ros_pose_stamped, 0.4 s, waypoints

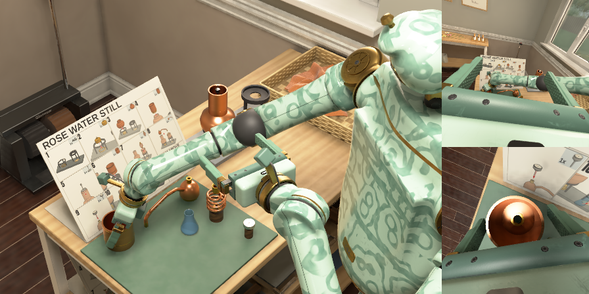R 626 -360 62, 38 -14 -91, -34 -94 0, 106. L 396 -43 544, 31 -95 -7, -95 -31 2, 110. Base. Camera 627 830 1319, -18 -74 -65, -97 23 0
right_pose: {position: {x: 0.6257, y: -0.3605, z: 0.0624}, orientation: {x: 0.963, y: -0.171, z: 0.205, w: 0.036}}
right_gripper: {position: 0.1064}
left_pose: {position: {x: 0.3962, y: -0.0426, z: 0.5441}, orientation: {x: 0.595, y: -0.426, z: 0.548, w: 0.406}}
left_gripper: {position: 0.1100}
base: {forward: 0.0000, left: 0.0000, turn_left: 0.000}

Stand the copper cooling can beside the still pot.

right_pose: {position: {x: 0.6257, y: -0.3606, z: 0.0623}, orientation: {x: 0.963, y: -0.175, z: 0.200, w: 0.036}}
right_gripper: {position: 0.0578}
left_pose: {position: {x: 0.3960, y: -0.0429, z: 0.5445}, orientation: {x: 0.595, y: -0.425, z: 0.548, w: 0.406}}
base: {forward: -0.0001, left: 0.0000, turn_left: 0.000}
